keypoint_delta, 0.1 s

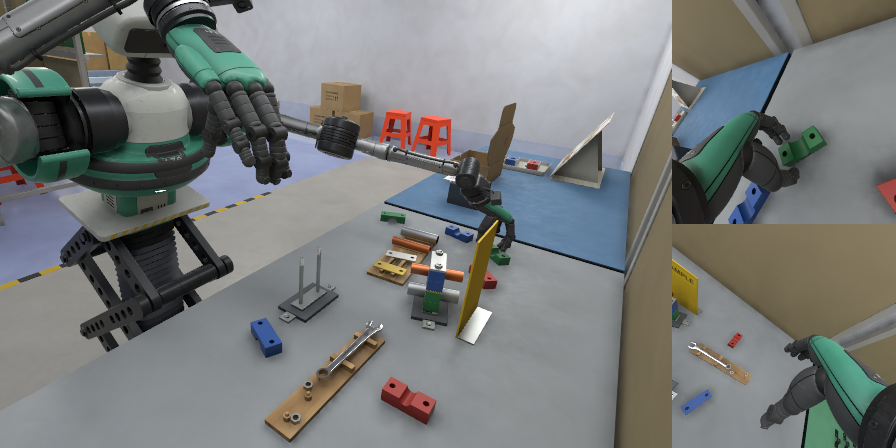R -100 123 436, 0 100 0, 82 0 -58, 96, tips 15 -12 123, 21 106 124, 4 106 125, -13 107 122, -28 104 102. L 437 460 915, -1 100 0, -98 -1 -20, 46, tips 15 -16 124, 24 -77 125, 6 -77 125, -10 -40 66, -22 -39 60. Base. Camera 483, 2 42 91, 100 -6 0

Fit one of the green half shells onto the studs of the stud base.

R500500500t500500500 L500500500505500502496500500t500497500i500503500m500503500r500500500l500500500 B500500500
